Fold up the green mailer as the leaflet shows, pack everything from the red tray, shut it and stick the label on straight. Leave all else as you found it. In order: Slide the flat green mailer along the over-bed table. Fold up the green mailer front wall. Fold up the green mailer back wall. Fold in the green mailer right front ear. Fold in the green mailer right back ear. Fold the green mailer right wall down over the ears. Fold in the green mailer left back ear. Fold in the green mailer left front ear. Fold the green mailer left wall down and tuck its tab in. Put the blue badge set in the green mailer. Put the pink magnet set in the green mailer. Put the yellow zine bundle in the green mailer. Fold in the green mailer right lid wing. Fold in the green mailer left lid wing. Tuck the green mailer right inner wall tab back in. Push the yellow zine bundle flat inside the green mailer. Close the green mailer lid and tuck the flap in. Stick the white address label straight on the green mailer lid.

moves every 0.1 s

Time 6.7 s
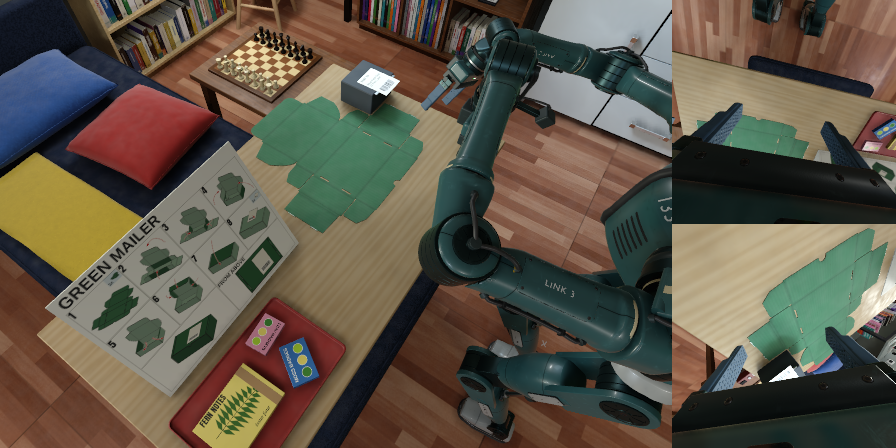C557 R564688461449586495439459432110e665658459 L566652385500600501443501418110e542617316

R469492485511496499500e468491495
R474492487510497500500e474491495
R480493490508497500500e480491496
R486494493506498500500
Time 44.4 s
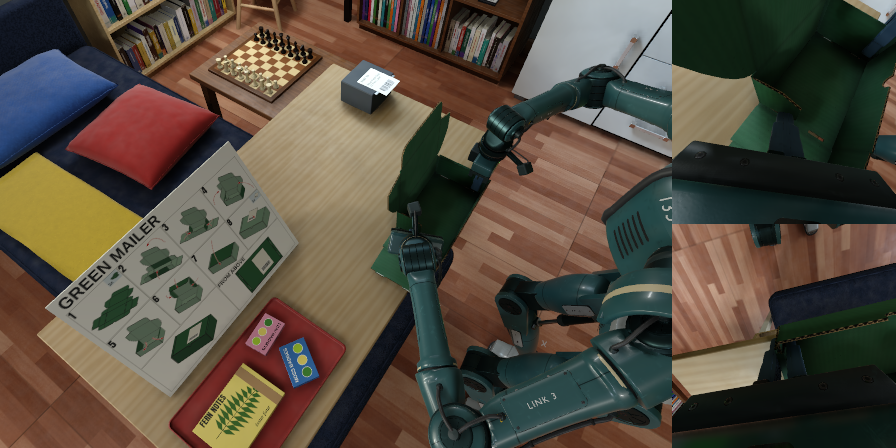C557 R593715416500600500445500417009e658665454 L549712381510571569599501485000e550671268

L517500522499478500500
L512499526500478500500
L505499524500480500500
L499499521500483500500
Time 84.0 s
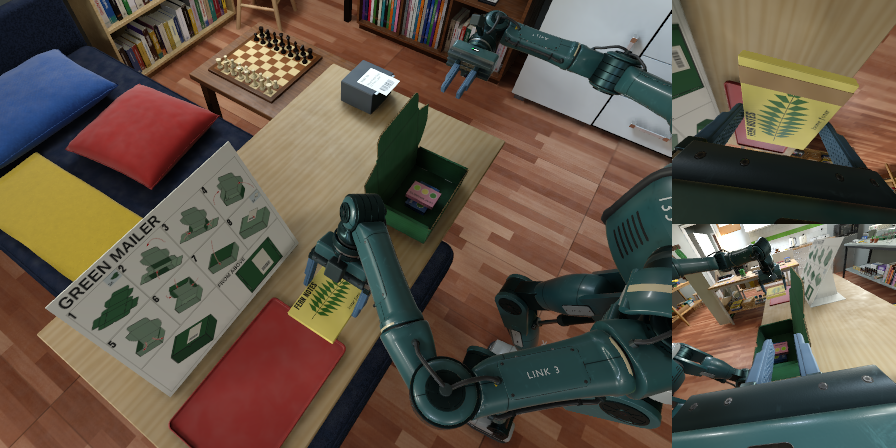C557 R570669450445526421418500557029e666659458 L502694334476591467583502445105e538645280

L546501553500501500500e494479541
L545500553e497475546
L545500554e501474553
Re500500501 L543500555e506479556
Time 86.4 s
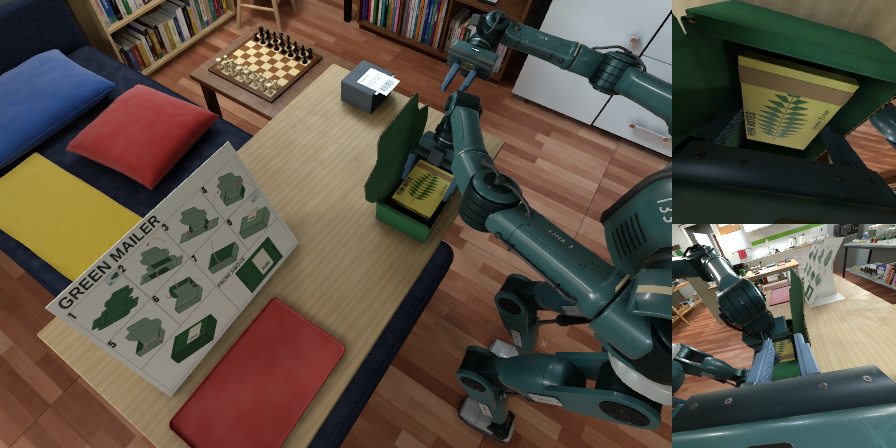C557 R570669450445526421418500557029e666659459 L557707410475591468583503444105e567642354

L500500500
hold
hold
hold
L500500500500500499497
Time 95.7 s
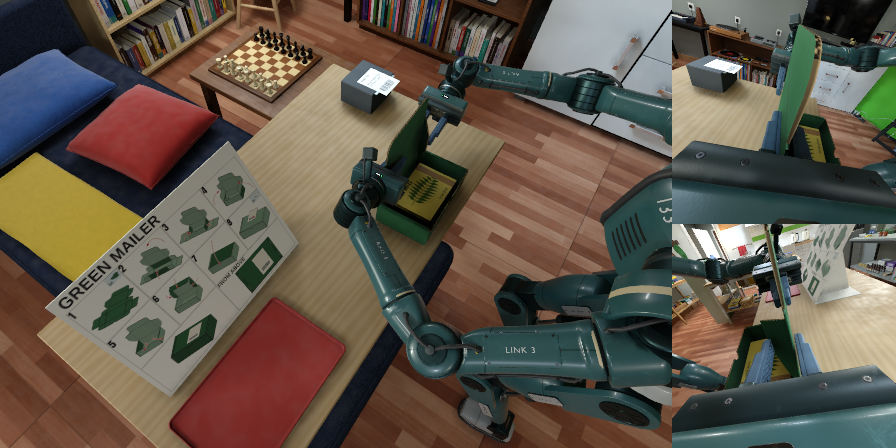C557 R554686429447526420417500555035e655669452 L538680411552525582585499447010e544669299

R518503517500501500526
R519494527496502495500
R518480535490504486500
R505468535486506480500
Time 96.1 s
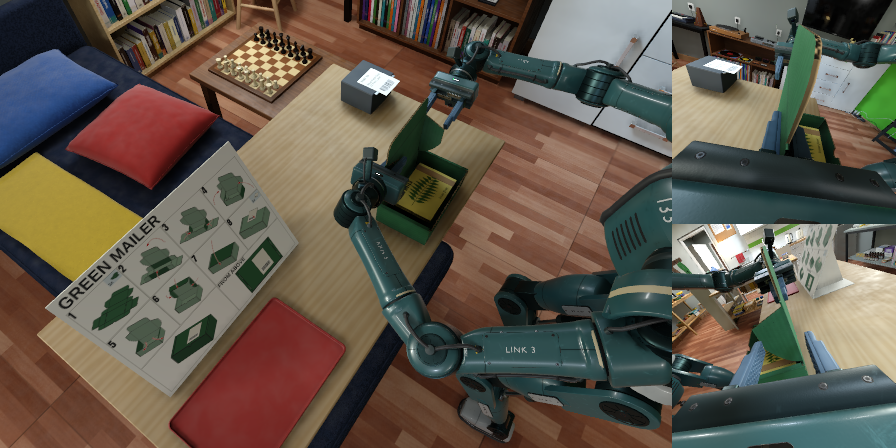C557 R562681442446526420421517559057e660666455 L538680411552525582585499447010e544669299

R486462528485507478500
R470463513487506480500
R464466498490504485500
R464474480494503490500
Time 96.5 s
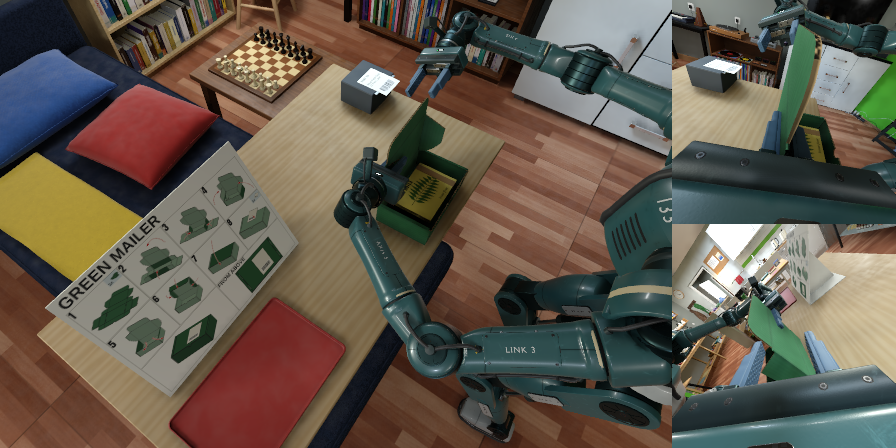C557 R549666446446526420434546559057e645654453 L538680411552525582585499447010e544669299

R466483464
R477492467
R490496484
hold
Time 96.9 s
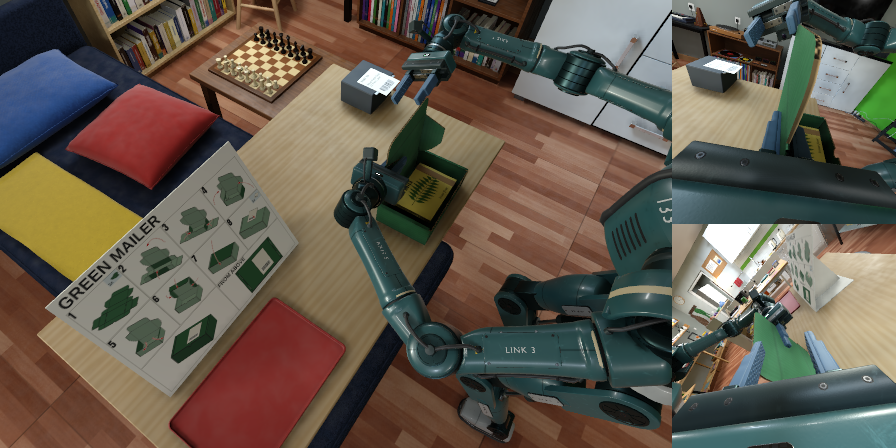C557 R541663435446526420436548559057e640653451 L538680411552525582585499447010e544669299

hold
hold
R501500499
R505498494500499500500
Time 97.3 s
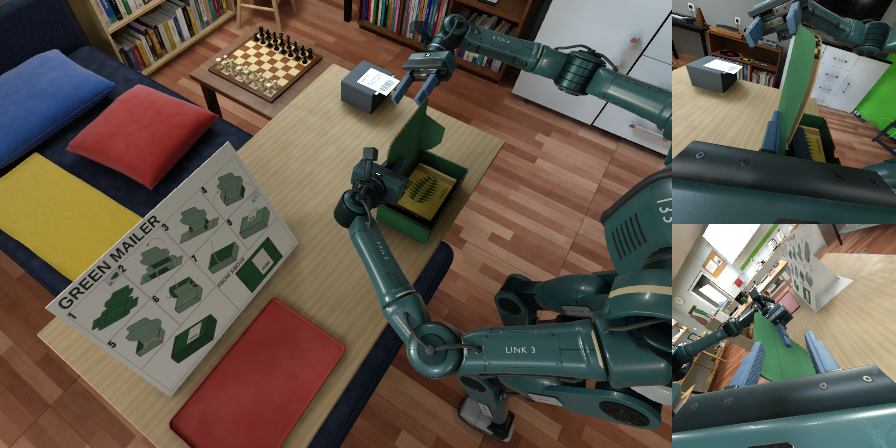C557 R541663435446526420435548559057e640653451 L538680411552525582585499447010e544669299

R510497489
R515499487500499500500
R517504487
R517508487
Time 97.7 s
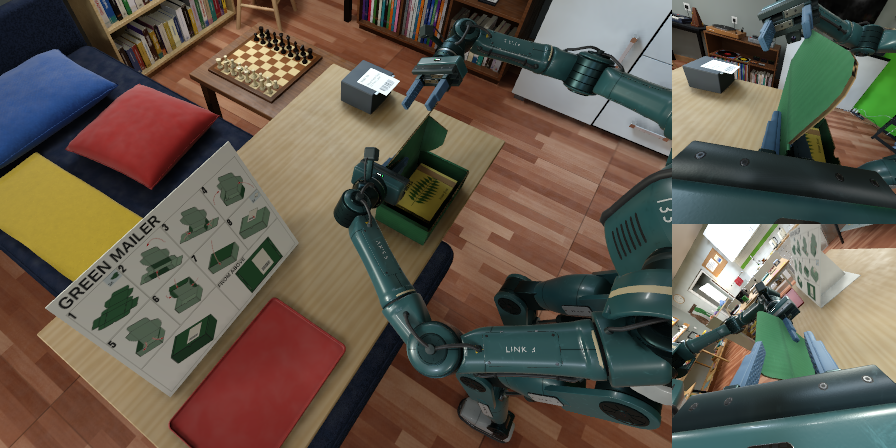C557 R547663430446526420435548559055e648656454 L539680410553525581583500445010e544669299

R517512487
R514516488
R511518491500498500497
R506519494
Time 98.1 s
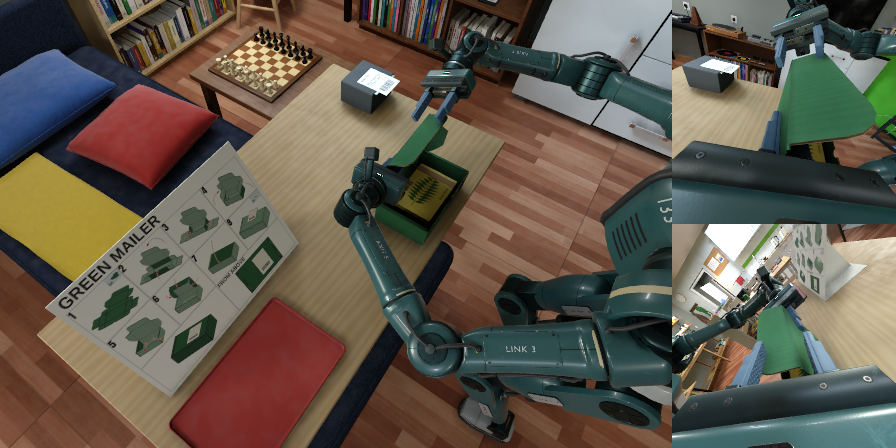C557 R552667426447525419435548558053e655660455 L539681410553526581583500445010e544669300

R502519498501499499492
R500516499
R499513500501500500495
R499511500
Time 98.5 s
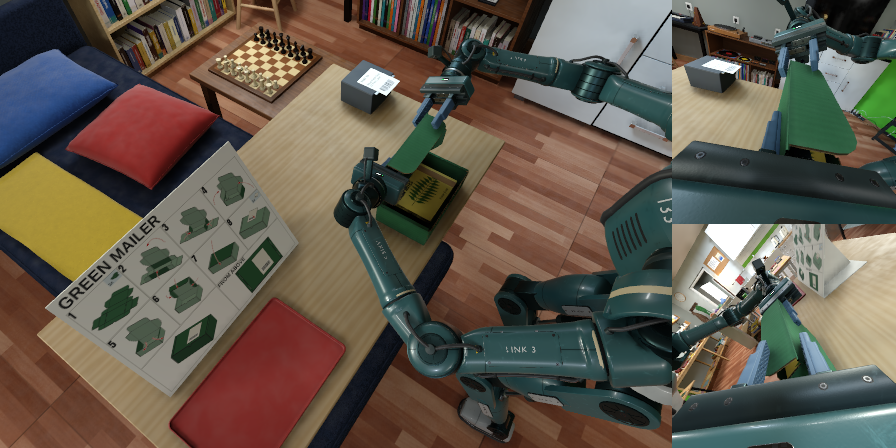C557 R553672426446525419434548558043e655662455 L539680410552525581584500446010e544669299

R499510499
hold
hold
R500506499
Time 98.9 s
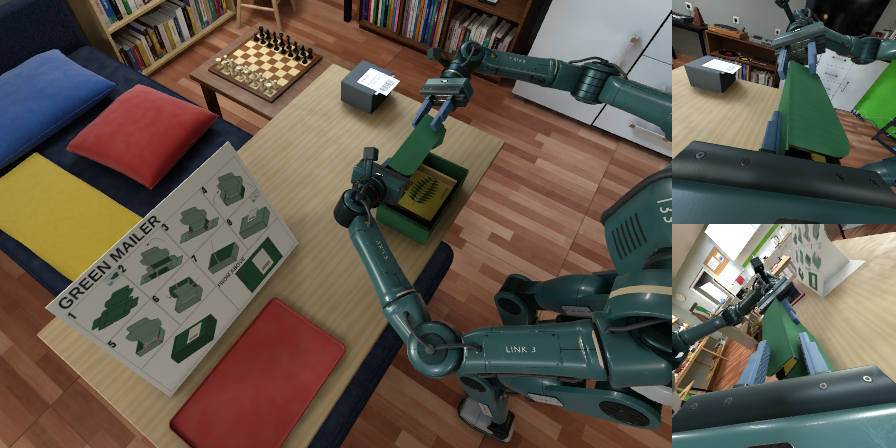C557 R552673426446525419434548558042e655663455 L538680410553525581584500446010e544669299

hold
hold
hold
R501507498502499500497
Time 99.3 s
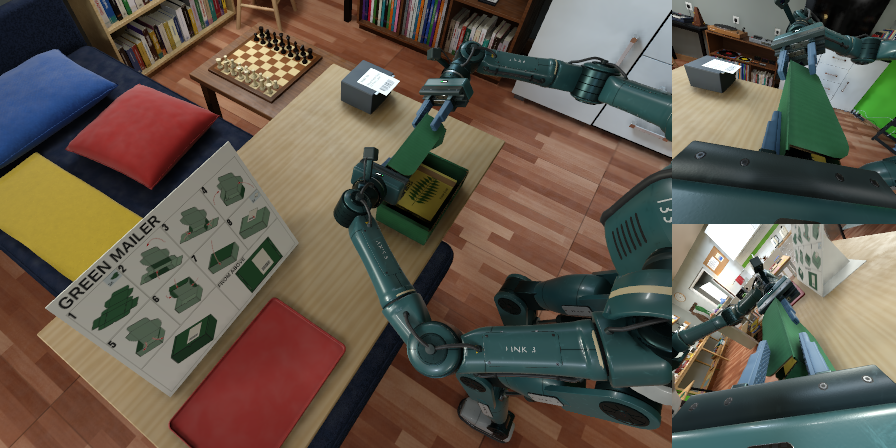C557 R552673426447525419434547558042e655663454 L538680410553525581584500446010e544669299

R503508496502499502500
R503508496502499501500
hold
hold
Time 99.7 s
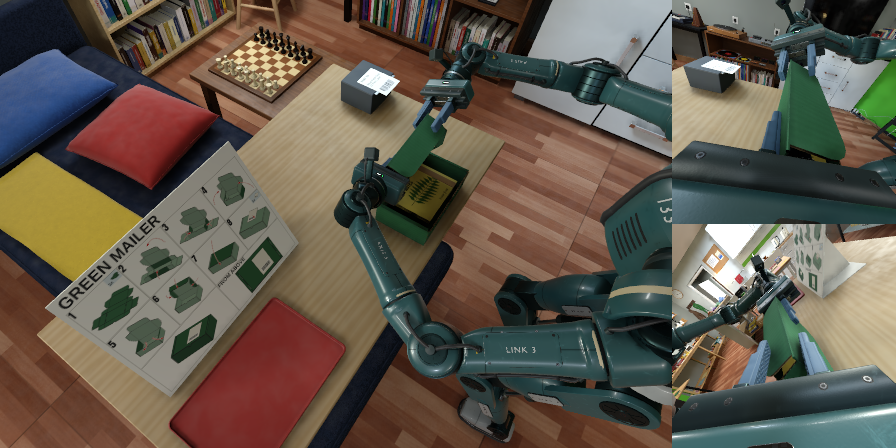C557 R553674426446525420433545559041e656663455 L539680410553525581584500445010e544669299

hold
hold
hold
hold
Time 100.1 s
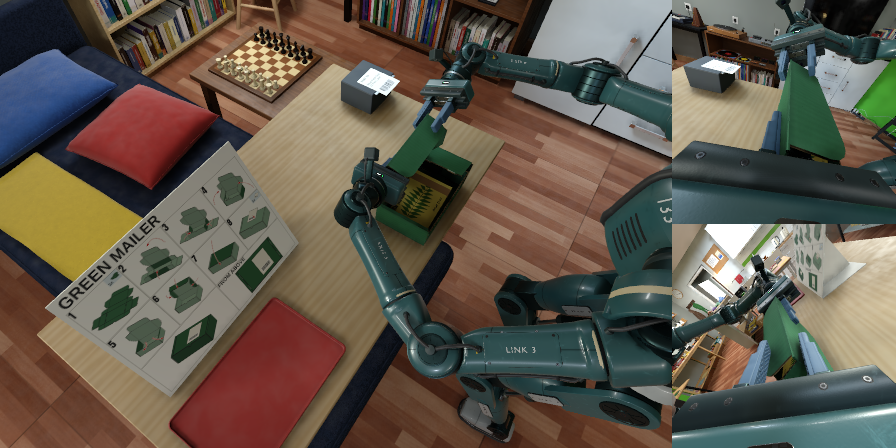C557 R553674426446525420433545559041e656663455 L539680410553525581584500445010e544669299

hold
hold
L498500502499498499510
L498500502499498499504
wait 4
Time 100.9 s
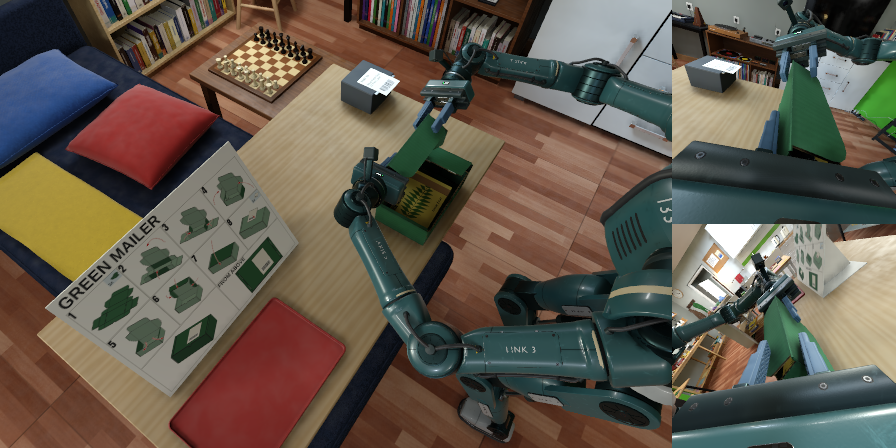C557 R553674425446525420433545559041e656664455 L538680411552525581584500446015e544669299

L495504495500499500510
L489512486
L487513475500500500529e499501481
Re501497501 L492504468
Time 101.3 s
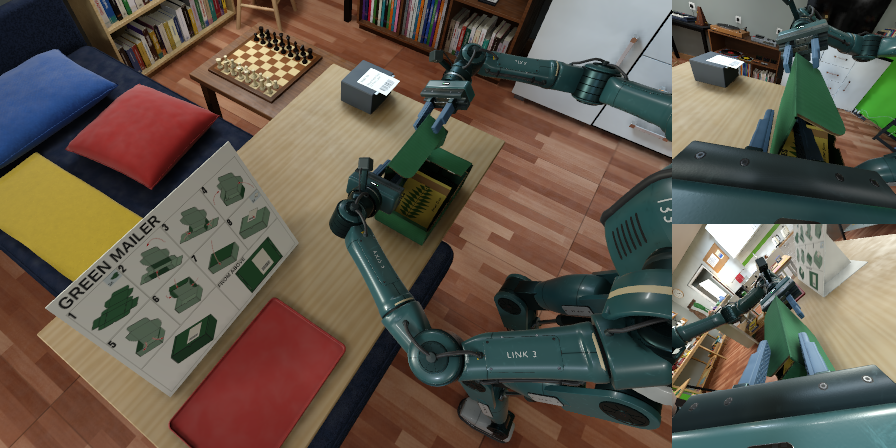C557 R553674425447525419433545559041e656664455 L535684405552525582585500447033e544670295

L492493464500500500525
L486489460
R499504500500501499497 L477490463499500499489
R498504501500501498500 L469490473
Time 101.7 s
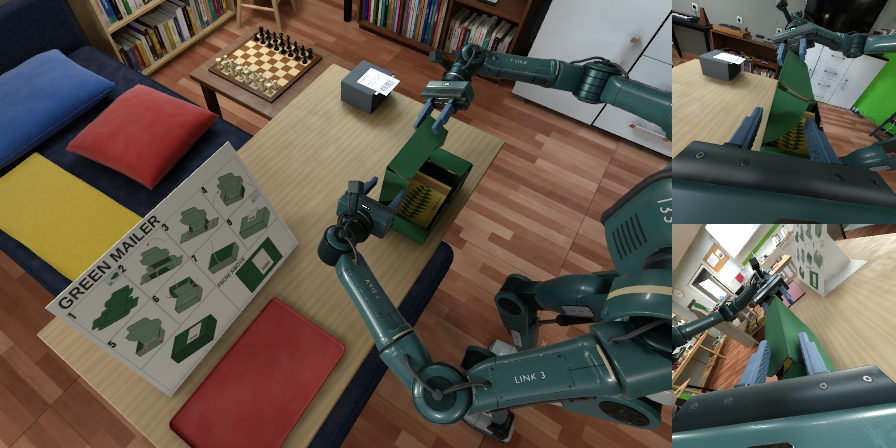C557 R553674425446525419433545559040e656663455 L529680388551526582585499447053e543667282

R498503501500501498495 L469494490493494499460
R499504500501500499500 L474502510480483497460
R504504497503499503500 L481507522471475495465
R508505494506497508500 L486509524469472494500
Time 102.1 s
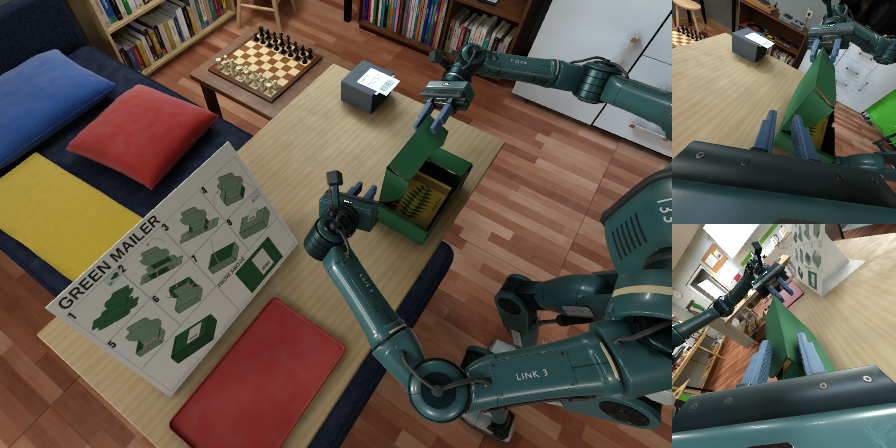C557 R553675425446526420433545559037e657663455 L518679389539540583592487463022e540658283

R512507492509496512500 L494510523469471494500
R516509490511495516500 L504512522469472494500
R518512489513494518500 L511513522469472495500
R518515489514494519500 L515514521468471495500
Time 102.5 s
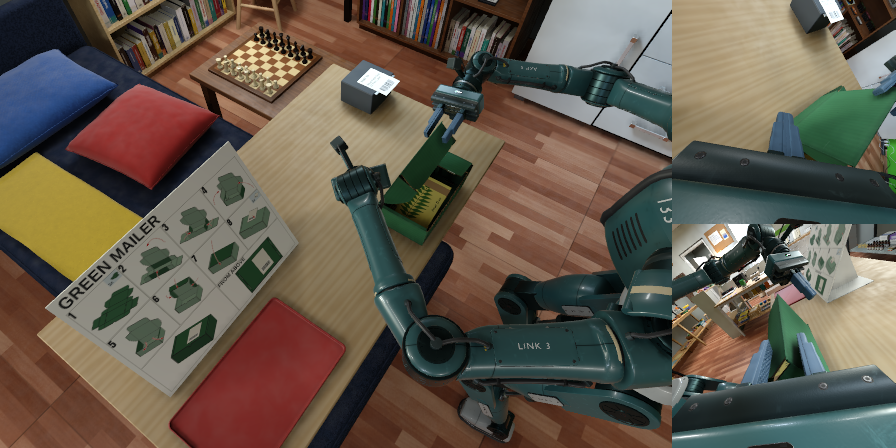C557 R559676421446525420423522559036e664667455 L517684399512574567595472513000e536643294

R517516490513494518500 L517514521468470495500
R515517491511494515500 L518514522468471494500
R511516494509495510500 L516513520472474495500
R506515497506497504500 L513511515477479496500
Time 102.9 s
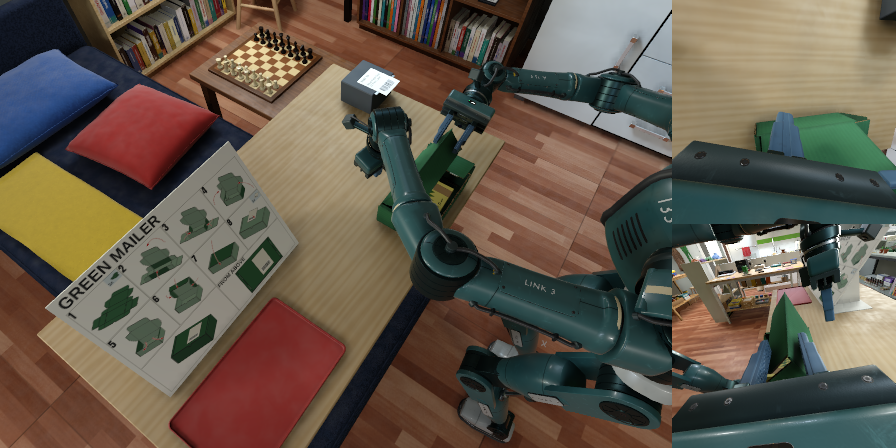C557 R565679417445523420417489554040e670670455 L526691409499597523574485566000e542634324

L510510511482483497500
R503513499 L509509511484485497500
L513514514488489498500
L517524517493494499500
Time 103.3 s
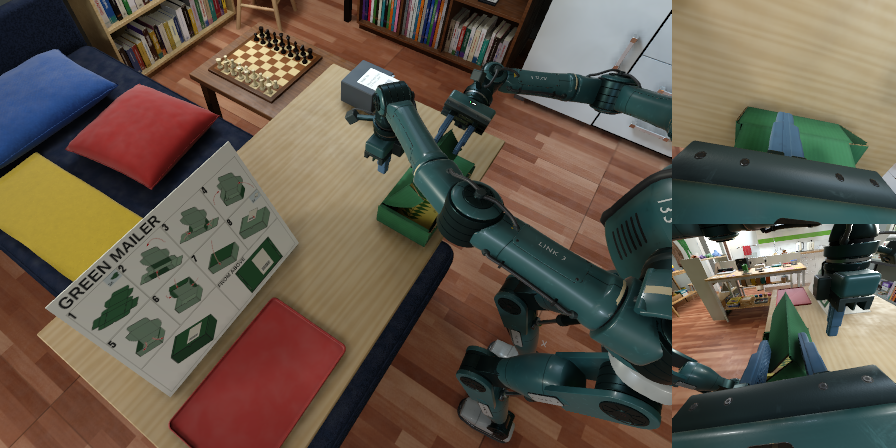C557 R565679417445523420417487554040e670671454 L531695414501600499556500583000e556635345

L519533520
L518528515499499500500
L515516503
R505514498503498499500 L509506496
